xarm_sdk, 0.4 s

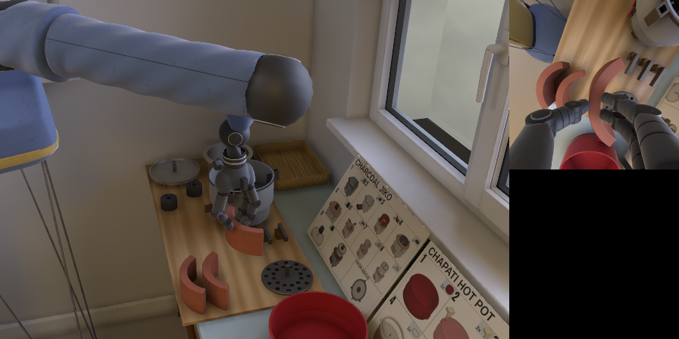R 544 -325 967, 0 0 -100, 100 7 0, 16, tips 0 -19 176, 15 20 178, -15 20 177. Camera -96 -1410 1847, 47 73 -50, 84 -54 1
arm.set_servo_cartesian([544.2, -324.9, 966.6, 180.0, -0.3, 94.2])
arm.set_gripper_position(89)
arm.move_thumb(0.0, -18.7, 175.9)
arm.move_index(15.2, 19.7, 178.1)
arm.move_middle(-15.2, 19.9, 177.4)

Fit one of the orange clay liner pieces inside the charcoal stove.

arm.set_servo_cartesian([619.5, -260.5, 1020.4, 180.1, -0.4, 132.0])
arm.set_gripper_position(6)
arm.move_thumb(0.0, 5.8, 164.2)
arm.move_index(15.2, -1.3, 169.9)
arm.move_middle(-15.2, 0.0, 169.5)
